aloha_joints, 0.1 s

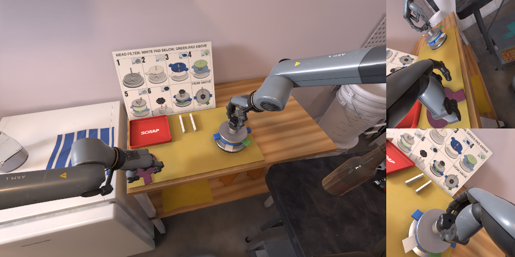R joints 101 75 -119 103 -106 27 -132, 568 -203 133, 0 1 -100, 97 23 0, 40, tips 17 15 124, 26 72 125, 6 71 125, -14 43 56. L joints 47 81 -83 134 50 -28 14, 417 129 51, 0 1 -100, -45 89 1, 27, tips 17 -16 108, 27 -76 109, 6 -44 75, -13 -40 67. Torso joints 727. Base. Head -5 50. Camera 127 -7 627, 64 -6 -77, -9 -100 0
[0.819, 1.405, -1.457, 2.332, 0.868, -0.491, 0.246, 0.28, 0.017, -0.016, 0.108, 0.027, -0.076, 0.109, 0.006, -0.044, 0.075, -0.013, -0.040, 0.067, 1.761, 1.307, -2.085, 1.801, -1.844, 0.467, -2.301, 0.41, 0.017, 0.015, 0.124, 0.026, 0.072, 0.125, 0.006, 0.071, 0.125, -0.014, 0.043, 0.056, 0.727, 0.000, 0.000, 0.000, -0.088, 0.873]

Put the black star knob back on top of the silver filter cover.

[0.820, 1.405, -1.458, 2.331, 0.869, -0.491, 0.245, 0.29, 0.017, -0.016, 0.108, 0.027, -0.076, 0.109, 0.006, -0.044, 0.075, -0.013, -0.040, 0.066, 1.754, 1.301, -2.084, 1.797, -1.854, 0.464, -2.291, 0.26, 0.018, 0.034, 0.121, 0.025, 0.061, 0.123, 0.006, 0.063, 0.122, -0.013, 0.042, 0.056, 0.727, 0.000, 0.000, 0.000, -0.087, 0.871]
